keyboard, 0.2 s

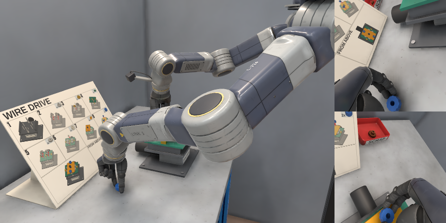R -41 347 871, 2 98 -22, -11 22 97, 19, tips 14 29 125, 25 63 125, 6 63 125, -10 43 56, -22 42 51. L -147 467 662, 5 99 -12, 40 -13 -91, 33, tips 15 -23 125, 24 -70 126, 6 -71 125, -10 -40 66, -22 -39 59. Base. Camera 486, 0 33 94, 100 0 0

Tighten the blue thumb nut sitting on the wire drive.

R> d1 s1 e24 x15
